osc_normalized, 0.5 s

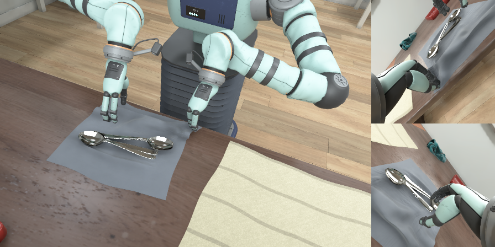R 601 -57 65, 0 0 -100, 99 14 0, 51, tips 12 7 105, 18 71 105, 4 71 105. L 511 108 12, 0 0 -100, -100 1 0, 0, tips 12 -36 104, 17 -42 106, 4 -43 105. Base. Camera 1020 236 519, -69 -20 -70, -37 93 9

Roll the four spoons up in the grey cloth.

[0.181, 0.181, -0.052, -0.005, -0.005, 0.093, -0.28, 0.000, 0.000, 0.000, 0.000, 0.000, 0.000, 0.000, 0.000, 0.000, 0.001, 0.002, -0.001, 0.000, 0.000, 0.000, 1.00, 0.000, 0.000, 0.000, 0.000, 0.000, 0.000, 0.000, 0.000, 0.000, 0.000, 0.000, 0.000]
